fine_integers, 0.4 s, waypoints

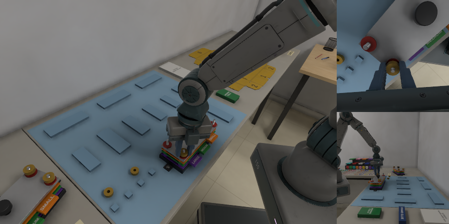R 427 -26 84, 0 0 -100, -97 -26 0, 23. Base. Camera 483 361 543, 0 -77 -63, -99 -8 9
42680,-2609,8402,-24877,19138,14,2336,0,0,0

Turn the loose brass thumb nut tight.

42682,-2572,8397,-12560,28760,-8,1310,4,-1,-3
